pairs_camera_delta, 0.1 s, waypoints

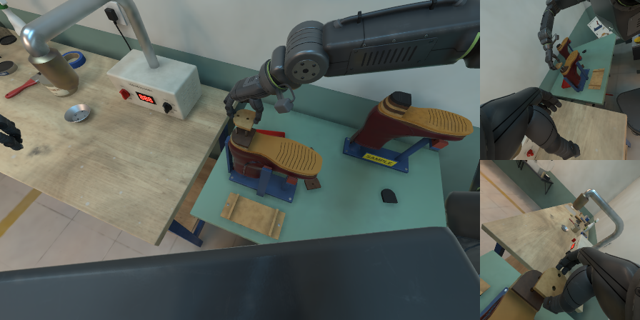R 10 -107 480, -1 48 88, -93 -32 16, 48, tips 13 9 105, 20 69 105, 5 69 105, -8 34 48, -18 34 43. L -383 -9 292, 0 49 87, -84 47 -26, 66, tips 13 0 105, 18 -79 105, 3 -79 105, -10 -79 102, -23 -79 90. Base. Head -5 61. Camera 661, 0 -49 -87

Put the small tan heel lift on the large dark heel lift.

R: position x=-4 y=+25 z=+5 rotation rx=+0.0 ry=+0.6 rz=+1.1 grip=-15 thumb thumb_x=+1 thumb_y=+19 thumb_z=-3 index index_x=-1 index_y=-10 index_z=-1 middle middle_x=+0 middle_y=-9 middle_z=-2 ring ring_x=+0 ring_y=+0 ring_z=+1 little little_x=+0 little_y=+0 little_z=+0 | L: position x=+1 y=+0 z=+0 rotation rx=+0.2 ry=+0.4 rz=+0.2 grip=-1 thumb thumb_x=+0 thumb_y=+1 thumb_z=+0 index index_x=+0 index_y=-1 index_z=+0 middle middle_x=+0 middle_y=+0 middle_z=+0 ring ring_x=+0 ring_y=+0 ring_z=+0 little little_x=+0 little_y=-1 little_z=-1 | base forward=+0 left=+0 turn_left=+0.0 | head pan=+0.2 tilt=-0.4
